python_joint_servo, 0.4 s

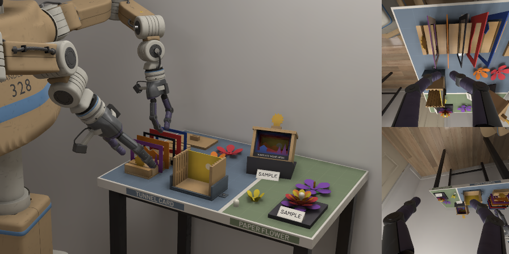R joints 117 45 -112 133 -46 -15 33, 404 -142 266, 45 44 -77, -77 64 -9, 102, tips 0 -60 146, 0 59 147. L joints 111 72 -121 124 -66 -6 31, 336 386 146, 20 -10 -98, 32 95 -3, 16, tips 0 17 146, 0 -16 147. Torso joints 608. Base. Camera 784 -1397 807, -19 92 -34, 98 21 3
right.servo_j([2.038, 0.790, -1.958, 2.320, -0.800, -0.261, 0.568])
right.gripper.move(0.102)
right.move_thumb(0.000, -0.060, 0.146)
right.move_index(0.000, 0.059, 0.147)
left.servo_j([1.946, 1.262, -2.110, 2.165, -1.149, -0.102, 0.538])
left.gripper.move(0.016)
left.move_thumb(0.000, 0.017, 0.146)
left.move_index(0.000, -0.016, 0.147)
torso.move(0.608)
base.move(0.000, 0.000, 0.000)

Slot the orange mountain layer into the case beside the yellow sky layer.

right.servo_j([2.038, 0.789, -1.958, 2.317, -0.801, -0.260, 0.568])
left.servo_j([1.842, 1.310, -2.158, 2.181, -1.126, -0.198, 0.489])
left.move_thumb(0.000, 0.017, 0.145)
left.move_index(0.000, -0.017, 0.146)
